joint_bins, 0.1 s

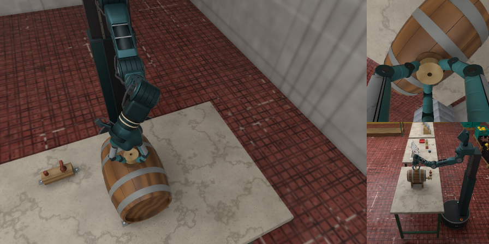R joints 5 64 57 -39 -103 -124, 656 -117 313, 0 0 -100, -24 97 0, 38, tips 0 -24 151, 26 15 151, -24 14 151. Torso joints 676. Base. Camera 1112 -175 1015, -57 30 -76, 40 92 6

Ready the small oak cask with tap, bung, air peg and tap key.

128 128 129 128 127 127 40 128 128 128 128 128 128 128 128 128 128 128 128 128
